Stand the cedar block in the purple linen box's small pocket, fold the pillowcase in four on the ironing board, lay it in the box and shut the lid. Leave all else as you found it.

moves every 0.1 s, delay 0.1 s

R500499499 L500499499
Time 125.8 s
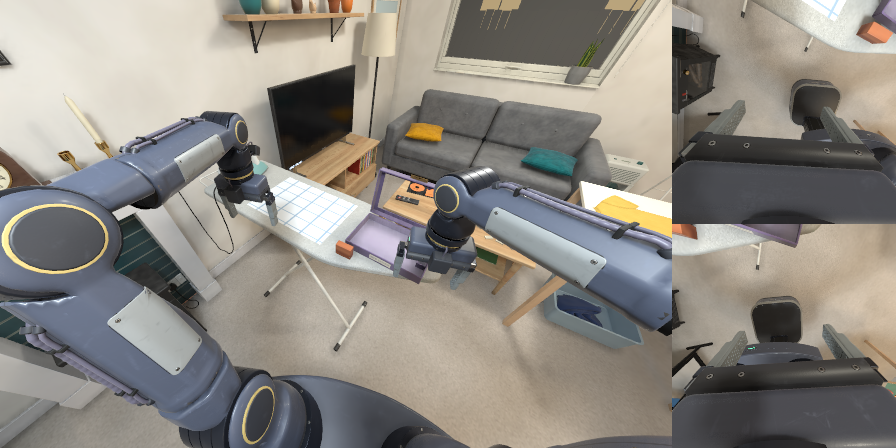C544 R549609317500600500597500475109e580538246 L445603358500600500597500475110e433540281

R500497499 L500496499
R500490499e500491500 L500490499e500491500
R500482498e500482500 L501482499e500482500
R500478498e500476500 L501478499e500476500
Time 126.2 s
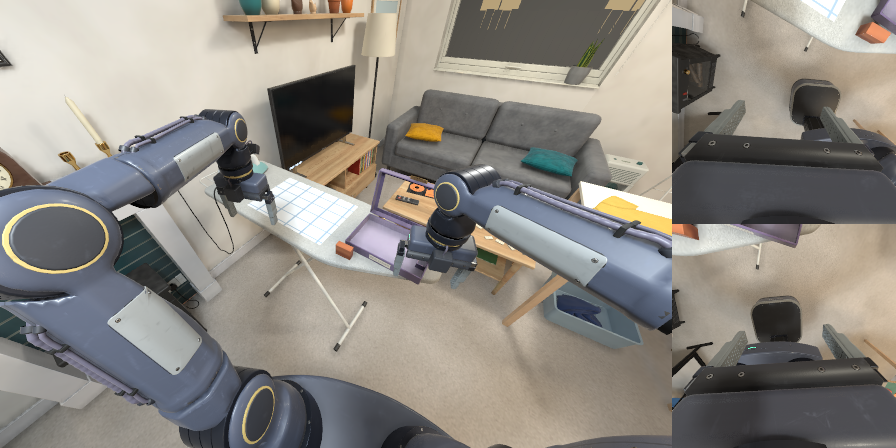C544 R549609317500600500597500475109e580539246 L445602358500600500597500475110e433541281

R501483499e500481501 L500483498e500481500
R501491499e500490501 L500490499e500490500
hold
hold
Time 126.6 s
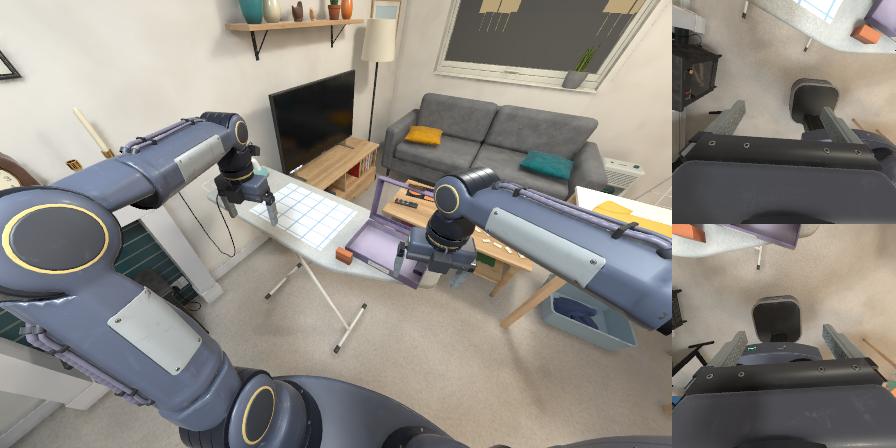C544 R549610317500600500597500475109e580538247 L445603358500600500597500475110e433540281

R500498499
hold
hold
B501503499
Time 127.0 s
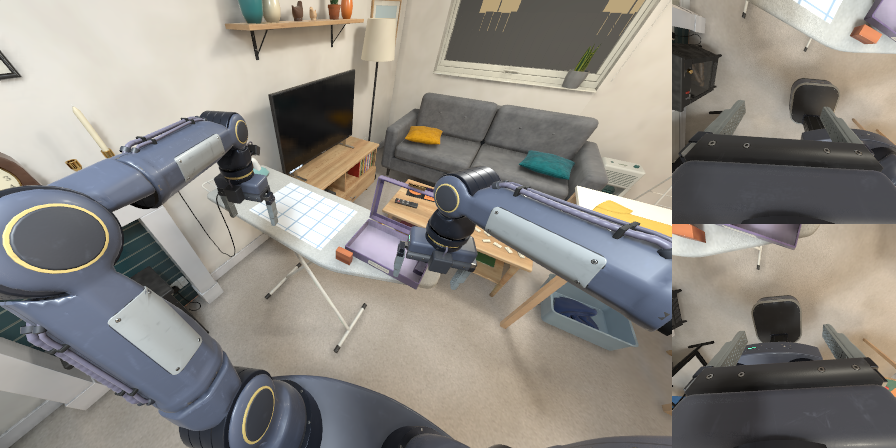C544 R549609317500600500597500475109e580538246 L445603358500600500597500475110e433540281

B504509496
B508517493
B511525490
B514532487
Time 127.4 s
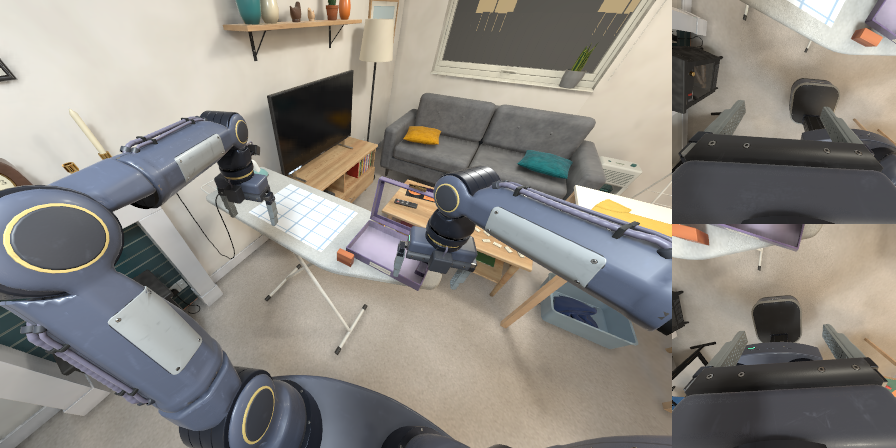C544 R549609317500600500597500475109e581538246 L445603358500600500597500475110e433540280

B517539484
B521545481
L499500499 B523551479
B525555477
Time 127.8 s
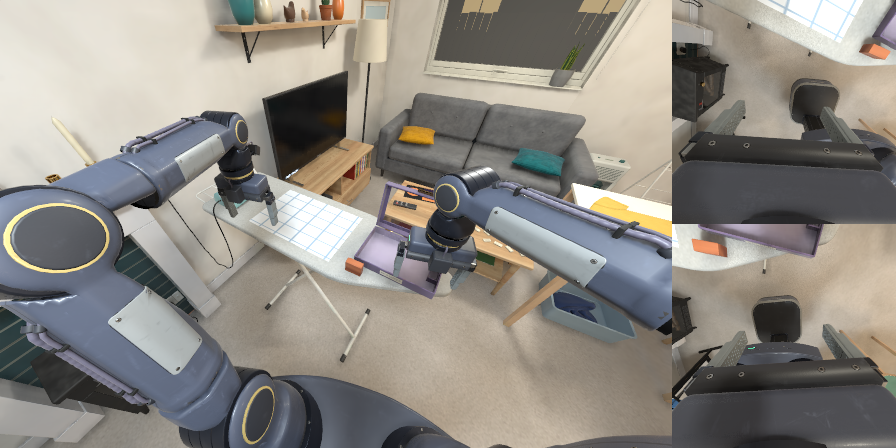C544 R549609317500600500597500475109e582538246 L445603358500600500597500475110e435540279

B527560475
B530564473
B531566473
B531567472
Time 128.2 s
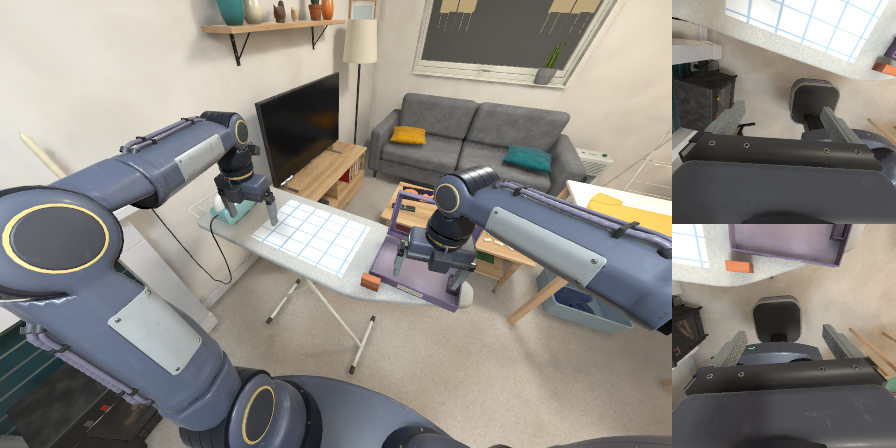C544 R549609317500600500597500475109e583538245 L445603358500600500597500475110e436540278

B531567472
B531567472
B531568472
B530565473
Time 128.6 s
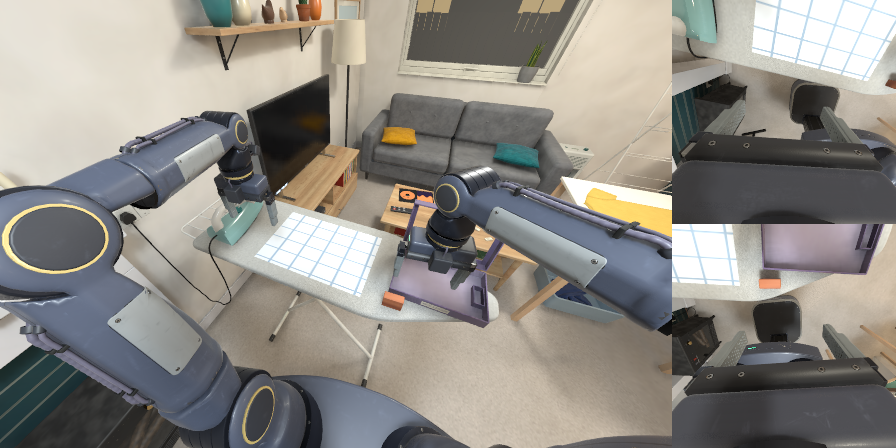C544 R549609317500600500597500475109e583538245 L445603358500600500597500475110e435540278

B527560475
B527558475
B524553478
B522547480
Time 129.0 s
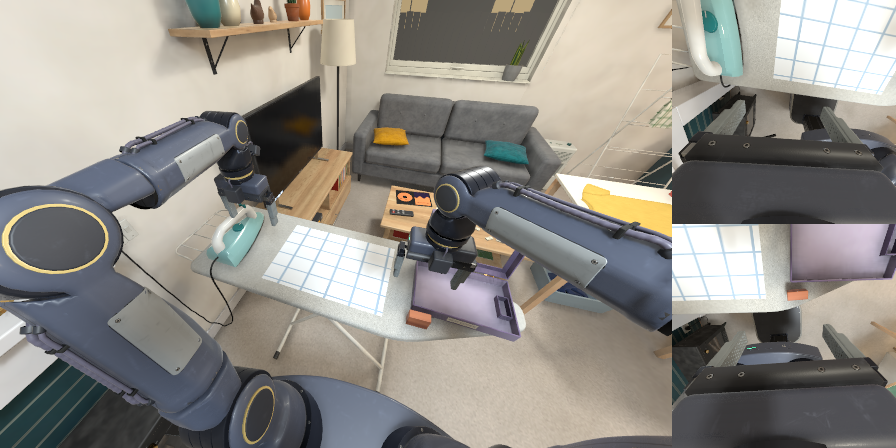C544 R549609317500600500597500475109e583538245 L445603358500600500597500475110e435540278

B518541483
B516535485
B512528489
B509521491
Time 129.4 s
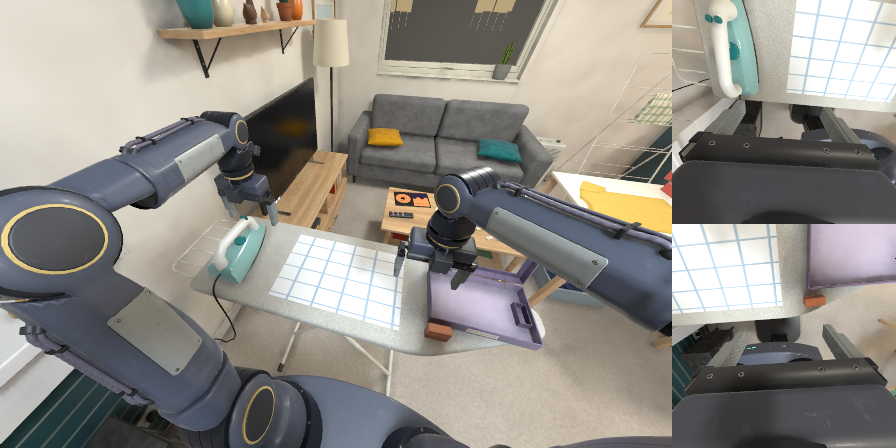C544 R549609317500600500597500475109e582538245 L446603358500600500597500475110e434540279

B505513495
hold
hold
hold
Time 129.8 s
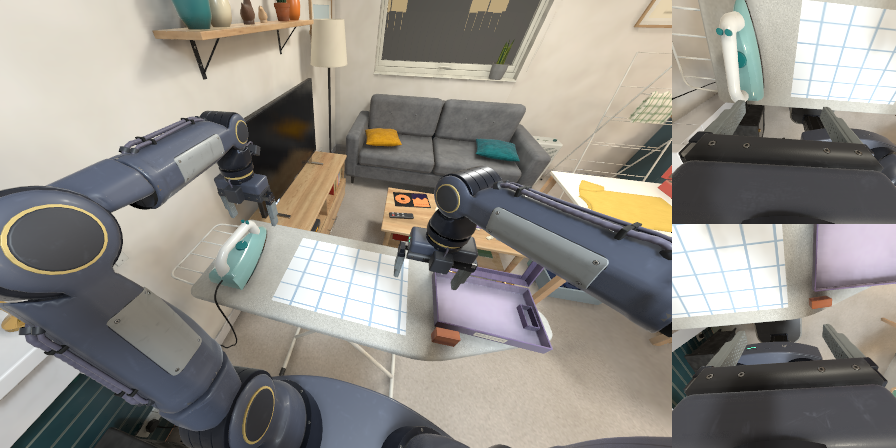C544 R549609317500600500597500475109e581538246 L446603358500600500597500475110e433540280

hold
hold
R505506497500500500474
R511514494500499500500
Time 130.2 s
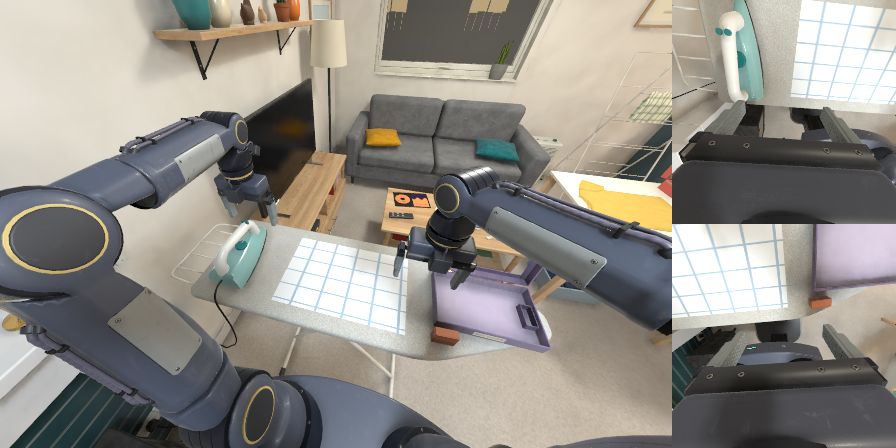C544 R549609317500600500597500475109e580538246 L445603358500600500597500475110e433540281

R518525492
R522532490500498500500
R526537489
R528539488501498500500
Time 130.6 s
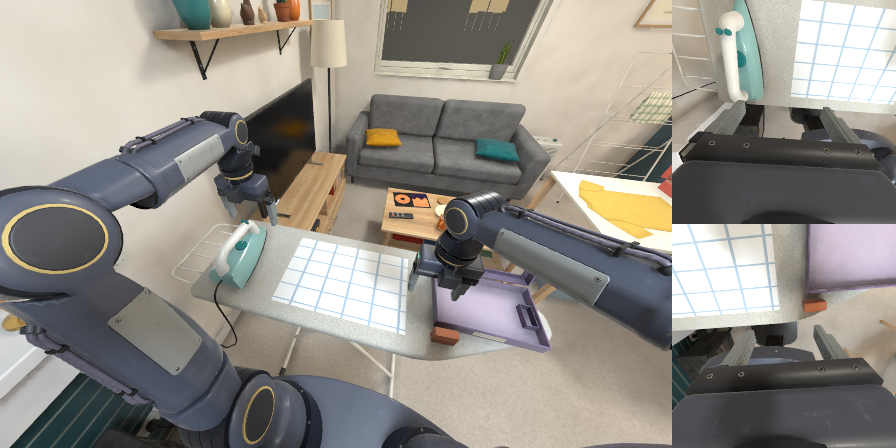C544 R557621314500600499597500477083e582538244 L445603358500600500597500475110e433540281

R529541487501498500500
R529540488500498500500
R527538489500498500500
R524534490500498500500
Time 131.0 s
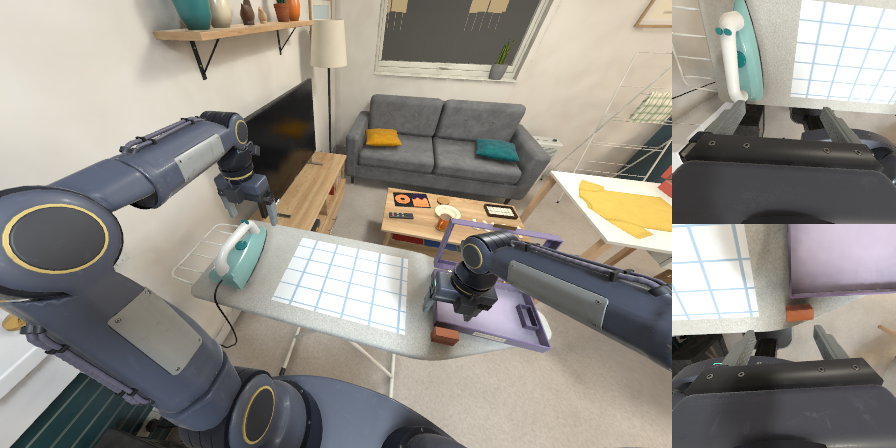C544 R568638310500600500598500479083e583539244 L445603358500600500597500475110e433540281

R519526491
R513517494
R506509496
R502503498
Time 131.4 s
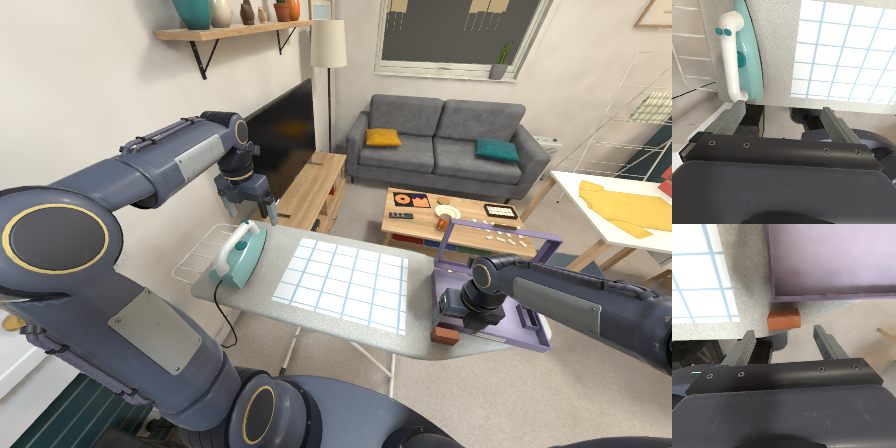C544 R575648307500600500598500481083e585539247 L445603358500600500597500475110e433540281

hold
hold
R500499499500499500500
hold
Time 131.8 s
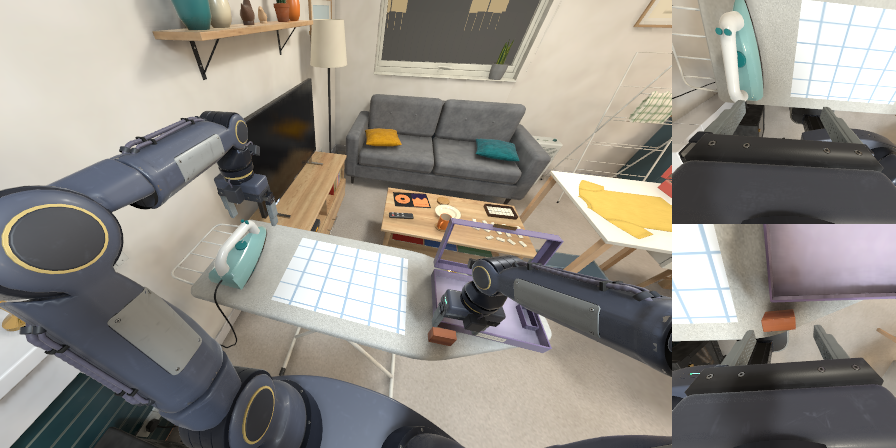C544 R576648307500600500598500481083e585539247 L445603358500600500597500475110e433540281

hold
R491505499501500500494
R483511499
R484521498
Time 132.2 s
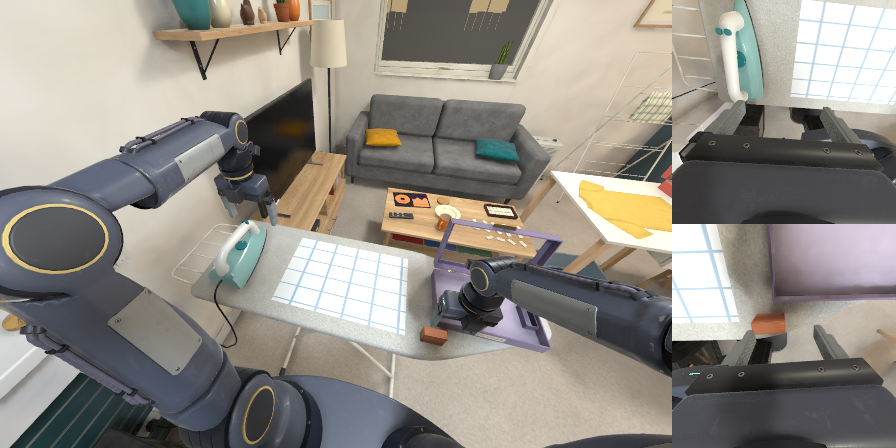C544 R573649307500600500598500482083e585540248 L445603358500600500597500475110e433540281

R491527499
R497527499500500500500
R499522499
R501516498500500499460
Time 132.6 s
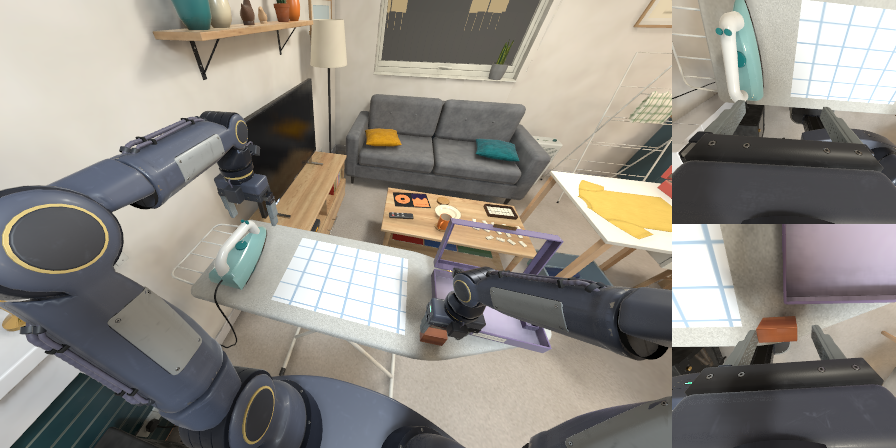C544 R570658307499600501598501482078e584541256 L445603358500600500597500475110e433540281

R504516497499501498460
R506516497498501496460
R508517496498501495460
R504517497498500495460
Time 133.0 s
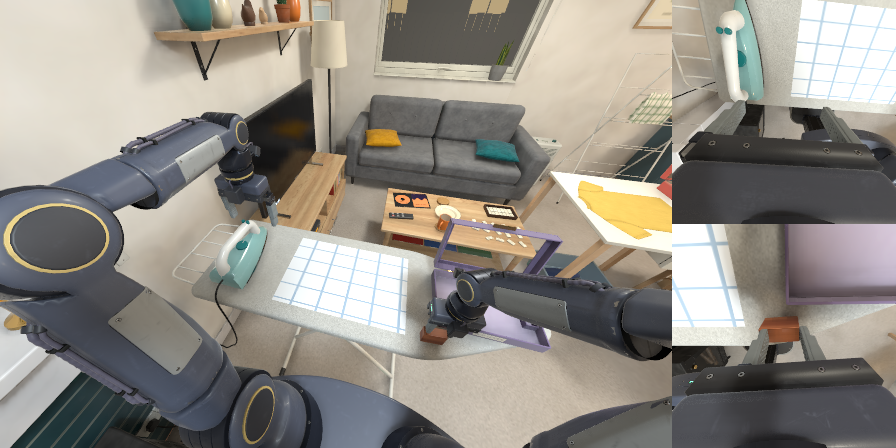C544 R569658308496600502598504482044e585541257 L445603358500600500597500475110e433540282

R503517497498500495460
R503517497498500495460
R502517497498500496464
hold
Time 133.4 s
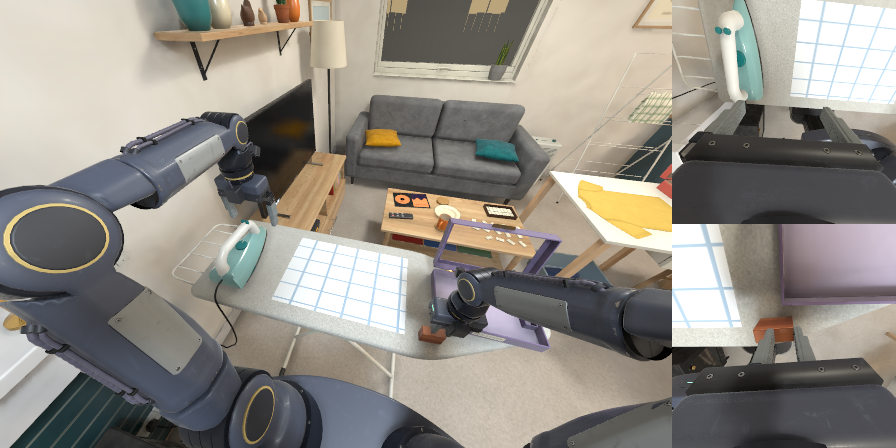C544 R571658308498600501598503481023e585541257 L445603358500600500597500475110e433540282

R499500501500500500510 L499500501
hold
hold
hold
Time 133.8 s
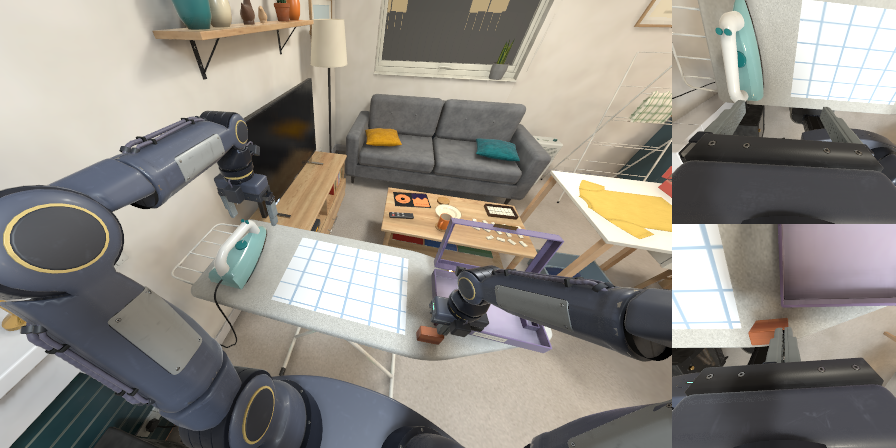C544 R571657308498600501598502482008e585541255 L445603358500600500597500475110e433540281

hold
R497492498500500500540
R493485498500500499540
R487485498500500499540
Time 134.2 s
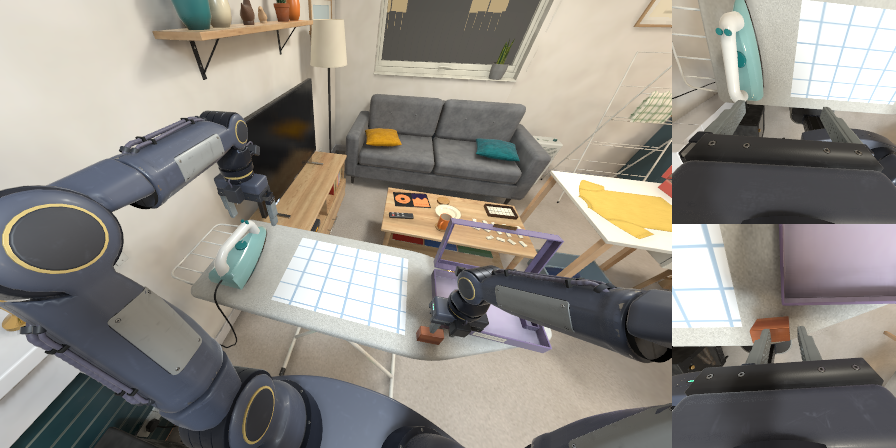C544 R570656307498600501598502482045e585541255 L445603358500600500597500475110e433540281

R484491498500499498529
R488496498
hold
hold
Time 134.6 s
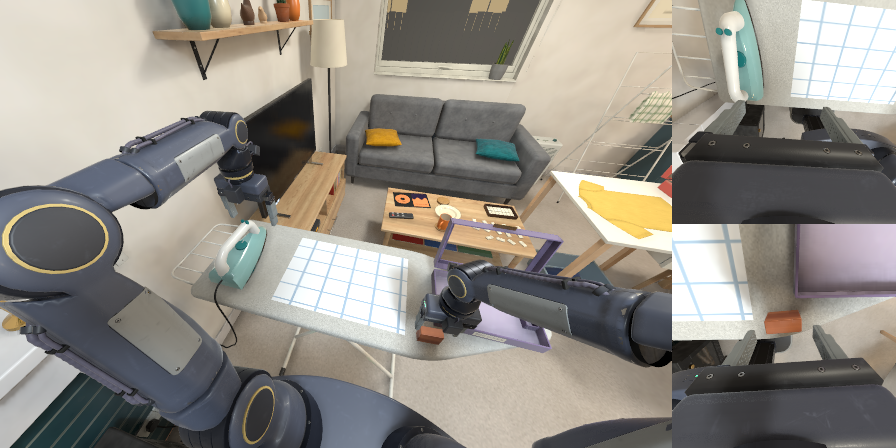C544 R565652307500600501598500482081e583540253 L445603358500600500597500475110e433540281

hold
hold
hold
R501500499
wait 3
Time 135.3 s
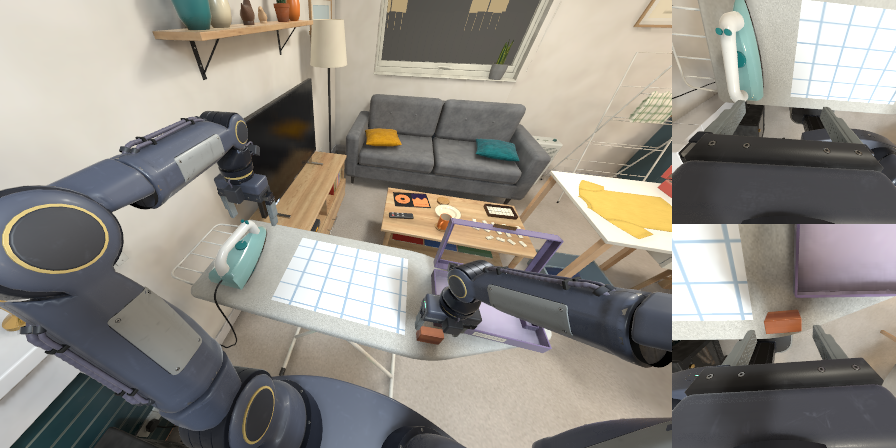C544 R565652307500600501598500482081e583540252 L445603358500600500597500475110e433540281

R500505500500500500496
R500511500
R500517500 L500500499
R500519499
R500517499
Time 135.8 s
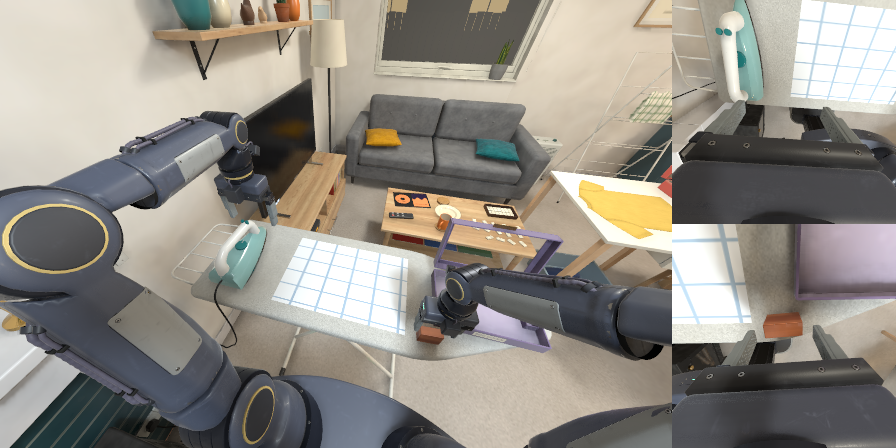C544 R565656307500600500598500482080e583541256 L445603358500600500597500475110e433540281

R500512499
R500507499500500500500
R500502499
hold
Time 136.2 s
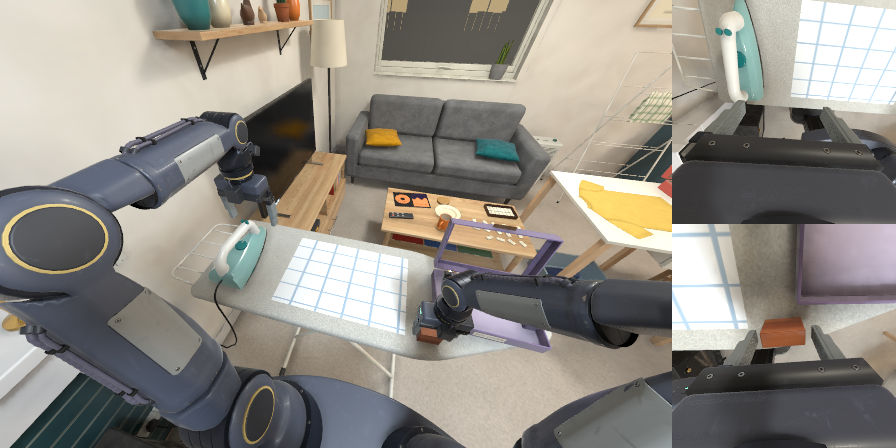C544 R565662307500600500598500482077e583542261 L445603358500600500597500475110e433540281

R500499499500500500460
R500500499500500500460
R500500500500500500460
hold
R500500499500500500460
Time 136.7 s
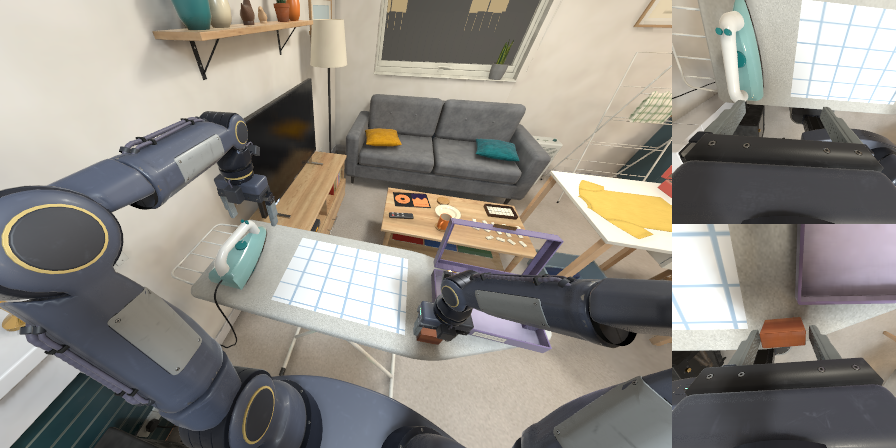C544 R565662307500600500598500482063e583542262 L445603358500600500597500475110e433540281

R500500499500500500490
R500500499500500500490
R500500499500500500490
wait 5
R500490498
R501478499
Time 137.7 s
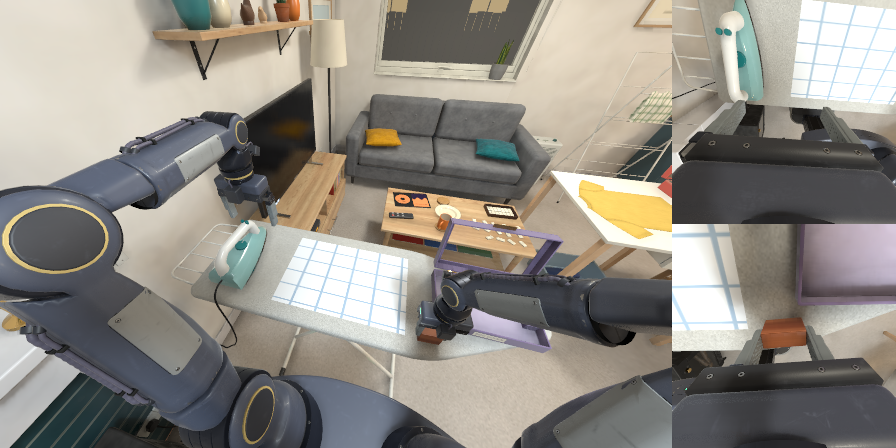C544 R565662307500600500598500482058e583542262 L445603358500600500597500475110e433540281

R504465500500502500500
R509460500500505500500
R518473502500511500500
R527490504500517500500
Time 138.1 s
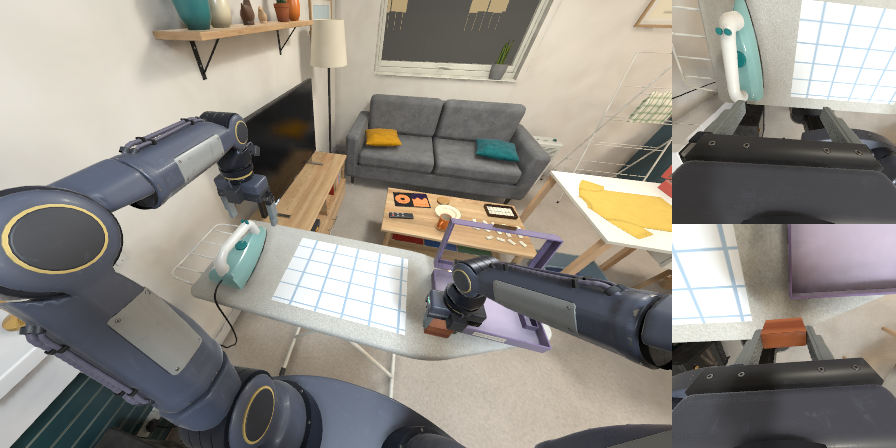C544 R568648308500600500597500478058e583539251 L445603358500600500597500475110e433540281

R532500505500520500500
R534500506500520500500
R534500505500520500500
R532500505500520500500
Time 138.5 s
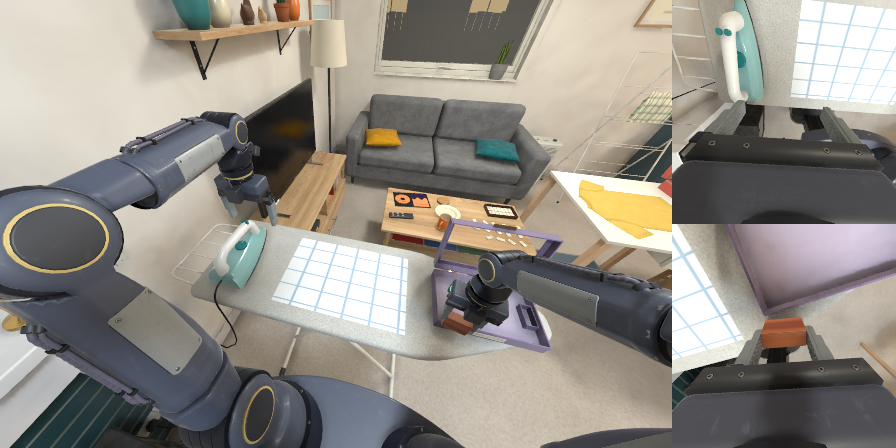C544 R581647310500600500588500452058e585540249 L445603358500600500597500475110e433540281

R533500505500520500500
R533500505500520499500
R532500504500520499500
R532500504500520500500
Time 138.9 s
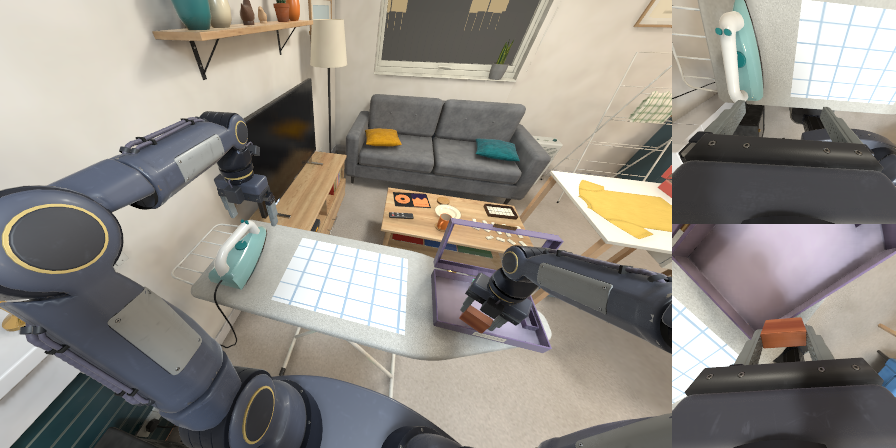C544 R594648313500600500570500429058e586541251 L445603358500600500597500475110e433540281

R532500505500519500500
R533500505501520500500
R533500505500520499500
R532499505500520499500
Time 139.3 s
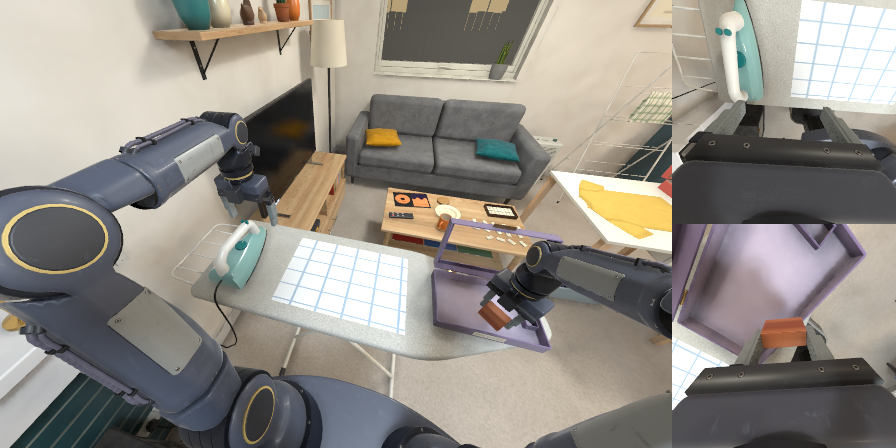C544 R608648315499600500547500412058e588542255 L445603358500600500597500475110e433540281

R532500505500519500500
R533500505501520500500
R532500505500520500500
R531499505500519499500
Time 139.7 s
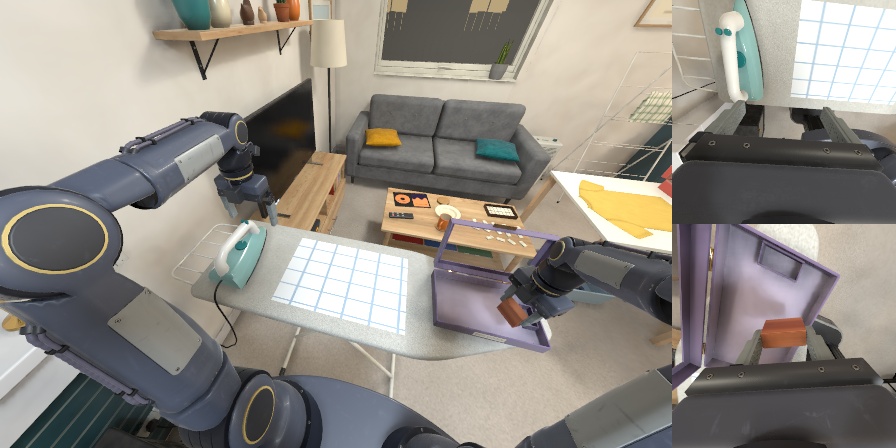C544 R621648318499600500520500402058e591545260 L445603358500600500597500475110e433540281

R532500505500519499500
R532500505500519500500
R532500505501520500500
R529501504501518500500
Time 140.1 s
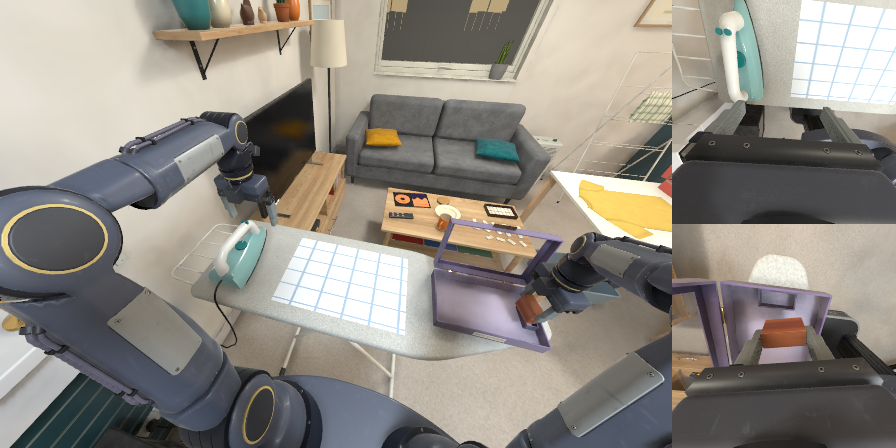C544 R634648321499600499492499400058e594549266 L445603358500600500597500475110e433540281

R520508502500512499500
R510514501500506500500
R503511500500503500500
hold
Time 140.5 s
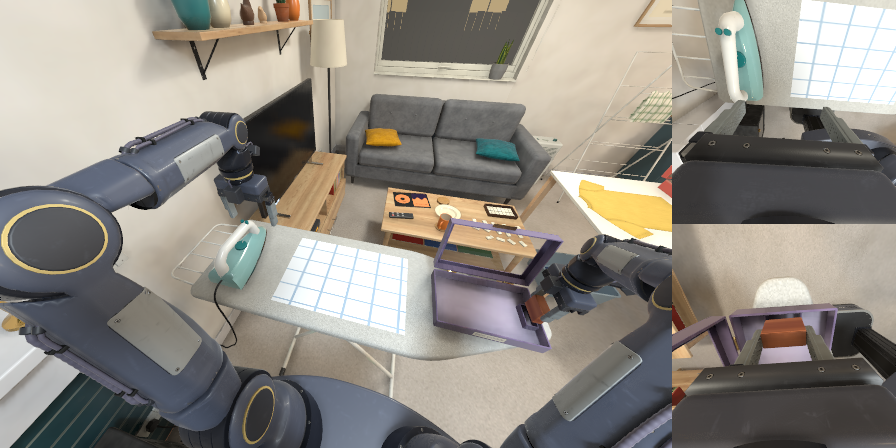C544 R642652322499600500477500403058e597553271 L445603358500600500597500475110e433540280

hold
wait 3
R499498499
hold
hold
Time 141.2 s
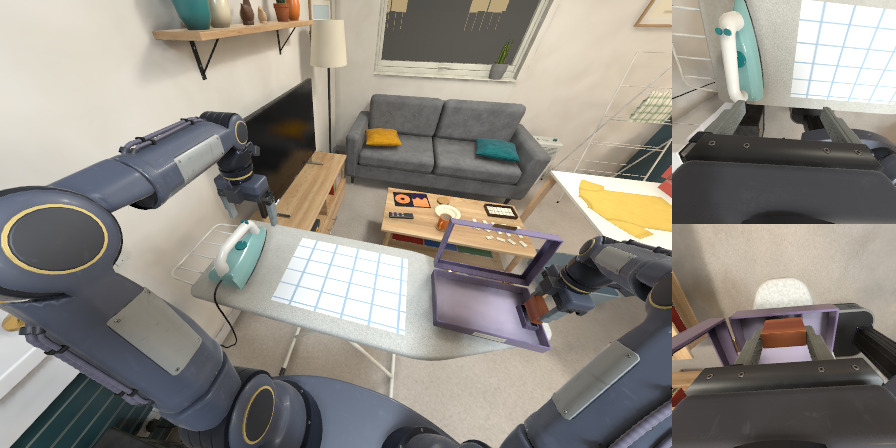C544 R642653322500600500476500403058e597554271 L445603358500600500597500475110e433540280

hold
R499504499
R499509500
R499512499500501500500
R500512499
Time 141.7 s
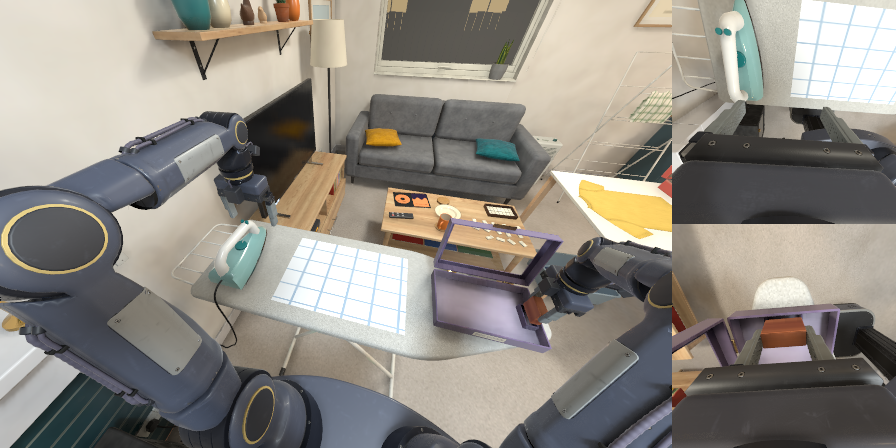C544 R642654322499600500476500403058e598554272 L445603358500600500597500475110e433540281

R500513499
R500514499500500500515
R500509499
R499503499
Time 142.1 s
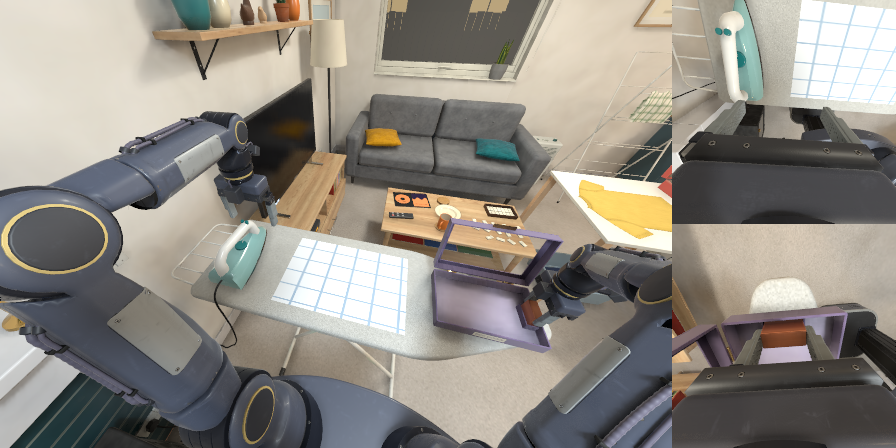C544 R642660322499600500475500403058e599556274 L445603358500600500597500475110e433540281

hold
hold
hold
R500489499 L501504500500496500460
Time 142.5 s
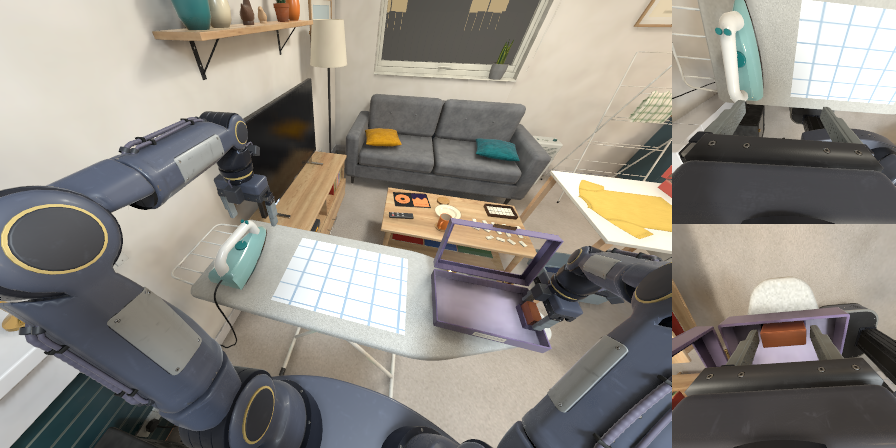C544 R641661322499600500475500403073e599557275 L445603358500600500597500475110e433540280

R498479500500500500460 L502509501500492500460
R488471503500500500460 L504516501500487500460
R475471506500500500460 L505521503500483500500
R461482509500500500465 L506523503500481500460
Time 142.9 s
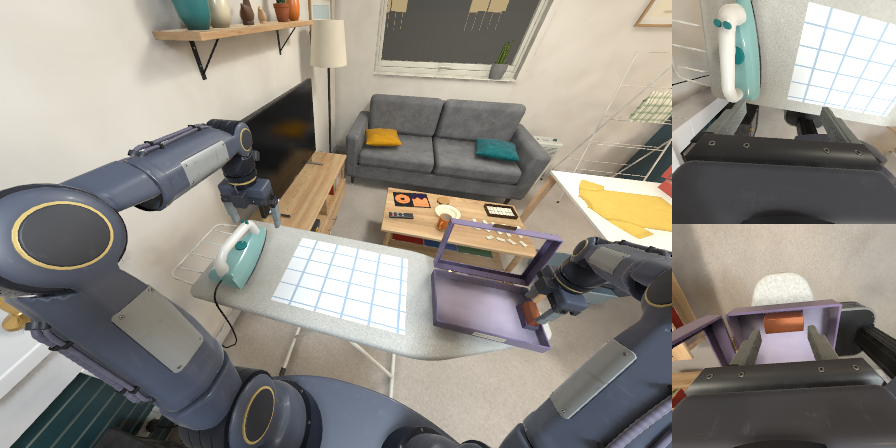C544 R638653323499600500475500403059e597554272 L446608359500600500599500488100e433540282

R450493512 L507524504500480500460
R446500513 L507524504501480500460
R446501513 L506524504501480500462
R445501513 L506525503500479500500
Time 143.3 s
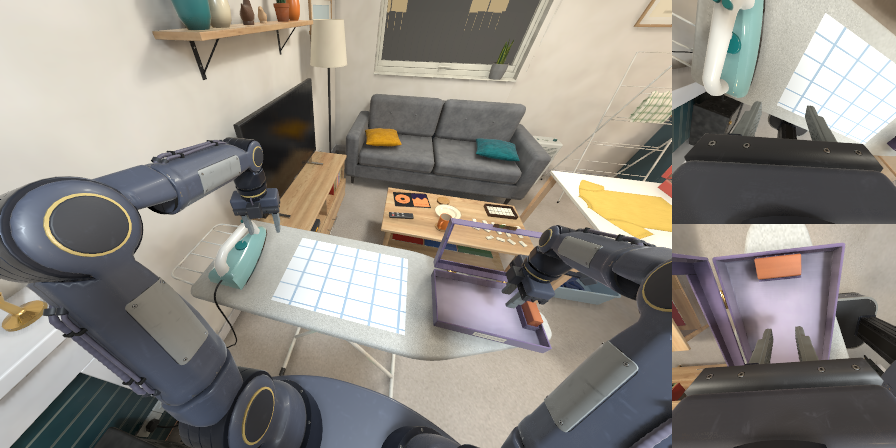C544 R619650328500600500475500403031e589548270 L449618361500600500599500517056e434541285

R445501514 L506525503500479499500
R445501513 L507524504500480500500
R445501513 L507524504501480500500
R445501513 L507524504501480500500
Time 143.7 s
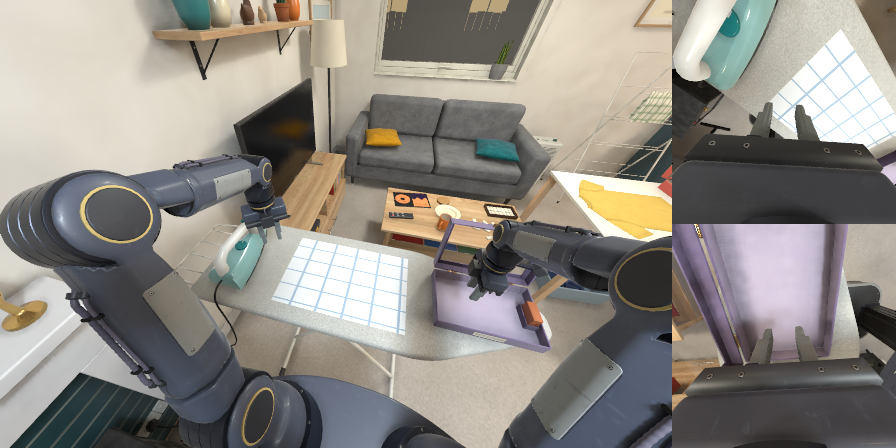C544 R596650333500600500475500403031e581546272 L452629363500600499589501545032e436542290

R446501513 L506524503500479500500
R447502513 L506524503500480500500
R447505513 L507524504500480500500
R449511513e480506518 L507524504501479500500
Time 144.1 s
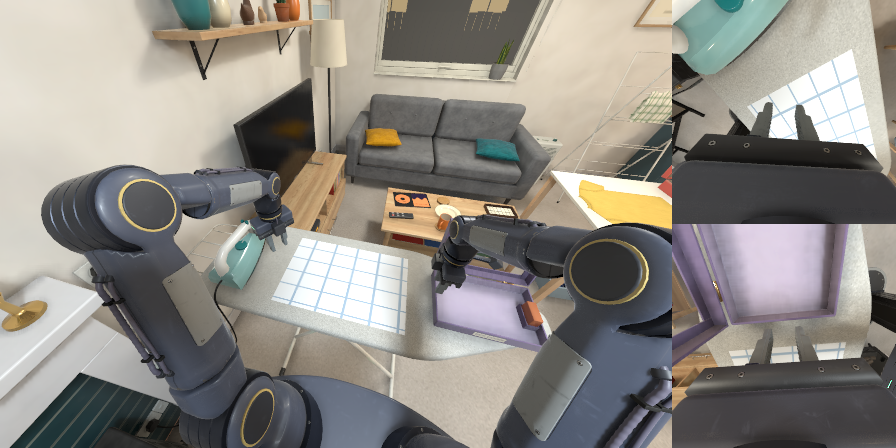C544 R574651339500600500475500403031e572545276 L455639365500600500572500569032e439544296

R456516511e482508519 L507524503501480500500
R466515508e484508517 L508524503500480500500
R478511505e488506511 L507524504500480500500
R489505502e494504506 L507523504501480500500
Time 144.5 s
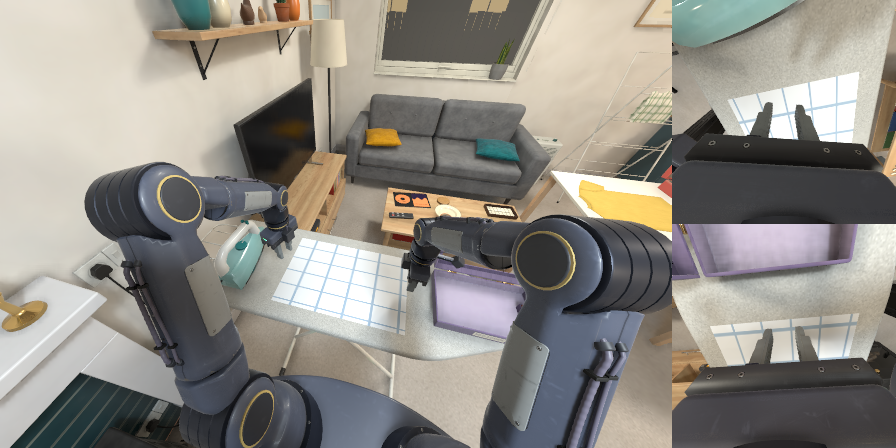C544 R557657343500600499475499403031e564548283 L458650366500600499549501587032e442546303

Re499502502 L506521503501482500500
R500499499 L506516502500485500500
L504512501500490500500
L502506500500495500500
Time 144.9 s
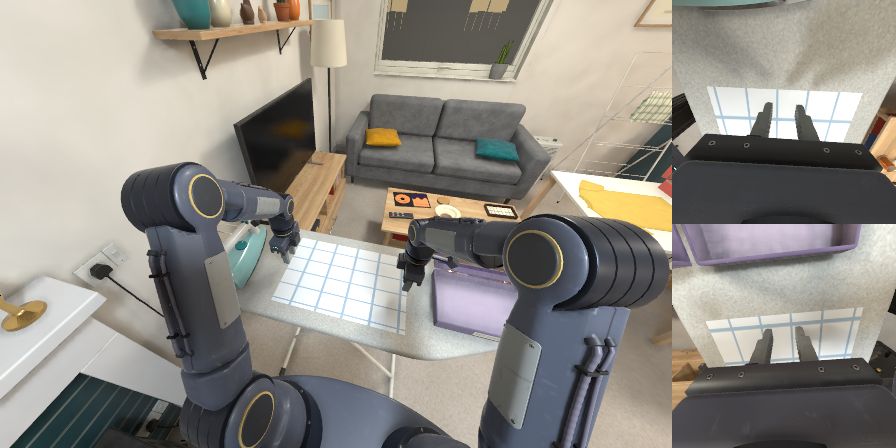C544 R555658344500600500475500403031e562549284 L460658368500600500527501596032e446549308

hold
hold
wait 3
R501500499 L501498498
hold
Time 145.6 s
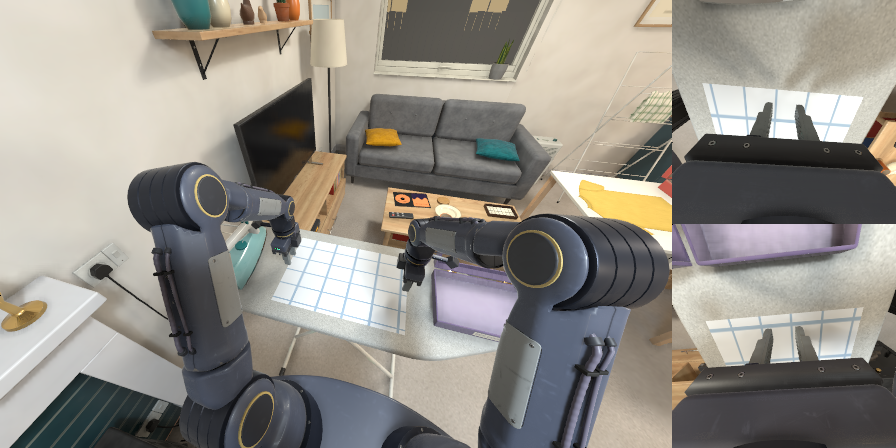C544 R555658344500600500475500403031e562549284 L460659368500600500525501597032e447550310

hold
R501499499
hold
R501500499 L501500499
R500506499 L500505500
R499514499 L500512501
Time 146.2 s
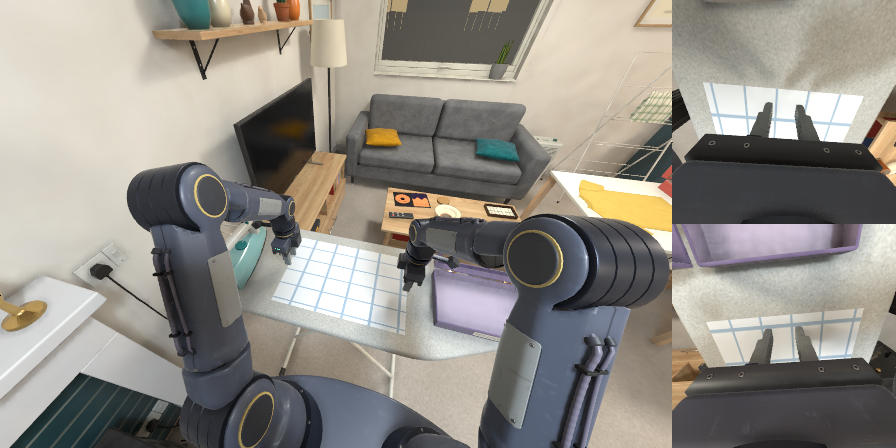C544 R556658344500600500475500403031e563549284 L461659368500600500525500597032e447549309

R499521499 L499520501501500500500
R499523499501501499500 L499523501
R499520499 L500520500
R499515499 L500514499500501499500
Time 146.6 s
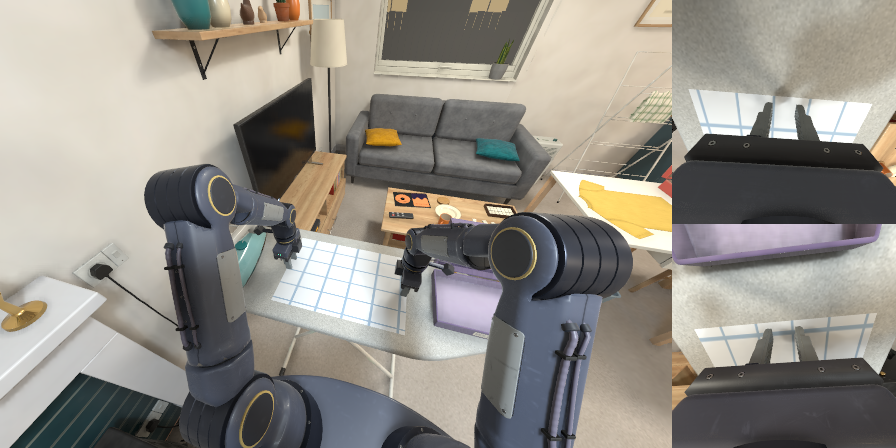C544 R555667344500600500474500403031e561552288 L460667369500600500525500597032e448552313

L500507498
R500502498 L500502499500500500500
hold
R501502499500500500493 L500502499500500500492
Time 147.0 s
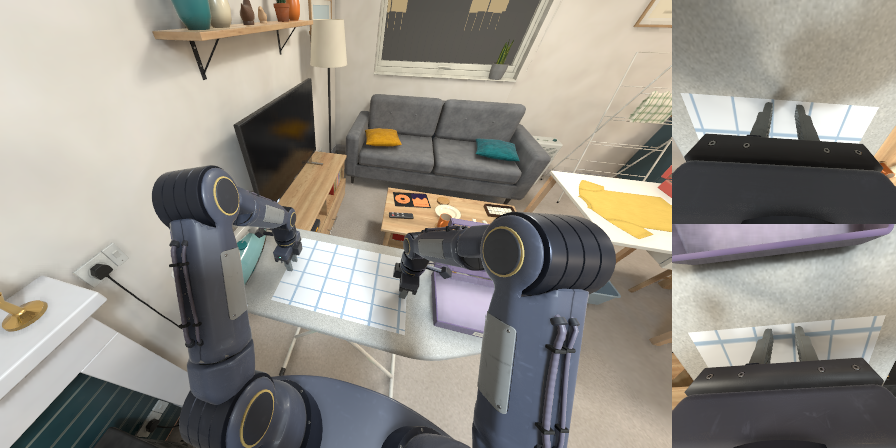C544 R555670344500600501474501403031e560553290 L460670369500600500525500597032e448554316

hold
R500502499500500500492
hold
hold
R501502499
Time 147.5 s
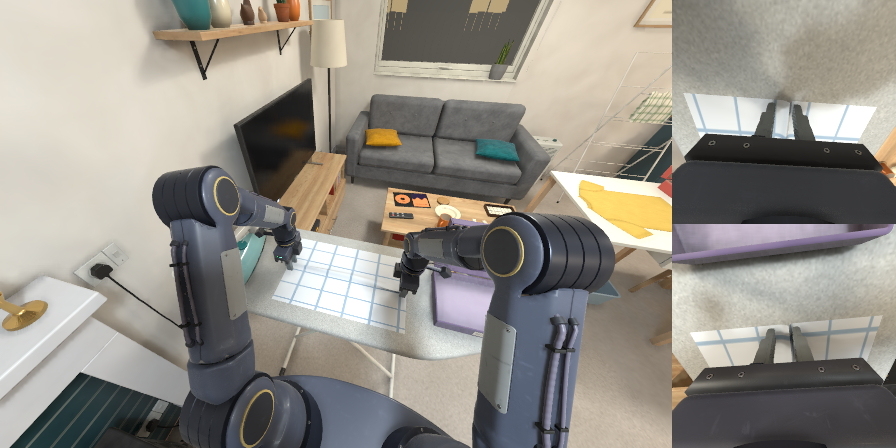C544 R555670344500600500474500403024e561554291 L460670369500600500525500597025e448554316

R501502499500500500494 L501502499500500500494
hold
R501503499500500500493 L501503499501500500492
hold
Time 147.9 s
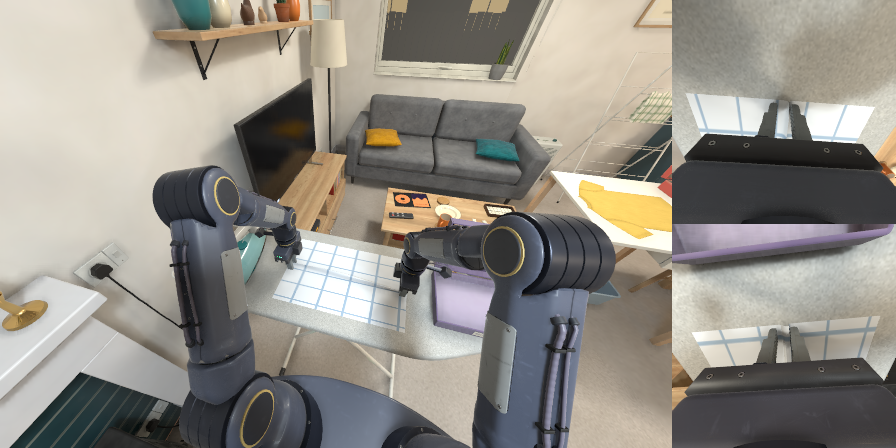C544 R555670344500600500474500403018e561554291 L460670369500600500525500597019e449554316

R500502499500500500495 L500502499500500500496
hold
R501503499500500500503
R501503499500500500495 L500503499500500500495
